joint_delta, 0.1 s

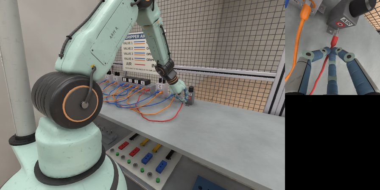R joints -1 30 108 103 -19 -16, 585 -64 61, 49 -30 -82, -11 -95 28, 0, tips 0 -14 147, 6 1 149, -3 1 148. Torso joints 286. Base. Camera -149 -323 366, 74 58 -34, 61 -79 -2

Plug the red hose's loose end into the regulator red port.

R497487518489499514514t500515493i477489485m520489486 B500500500
